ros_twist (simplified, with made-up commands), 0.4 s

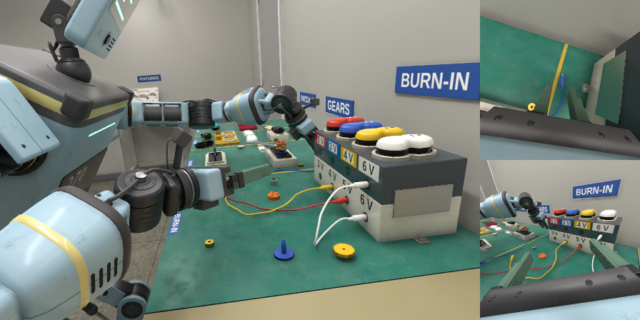R 489 -183 154, 79 62 -7, 62 -77 19, 110. L 780 192 72, 54 5 -84, 8 -100 -1, 31. Base. Camera 448 -706 333, 7 96 -29, 99 -10 -8

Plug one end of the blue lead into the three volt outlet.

right_twist: {linear: {x: 0.000, y: 0.000, z: 0.000}, angular: {x: 0.00, y: 0.00, z: 0.00}}
right_gripper: {position: 0.110}
left_twist: {linear: {x: 0.055, y: -0.015, z: -0.076}, angular: {x: 0.00, y: 0.01, z: 0.04}}
left_gripper: {position: 0.031}
cmd_vel: {linear: {x: 0.000, y: 0.000}, angular: {z: 0.000}}
